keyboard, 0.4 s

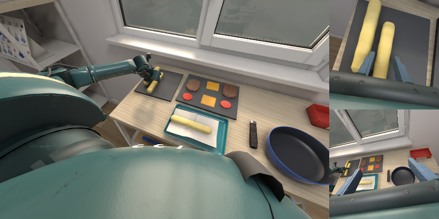R 402 -17 -2, 21 46 86, 96 5 -27, 110. L -58 462 591, 23 82 53, 93 -2 -38, 44. Base. Head 31 52. Camera 1368, 0 79 61, 100 0 0

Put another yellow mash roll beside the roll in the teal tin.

L> f13
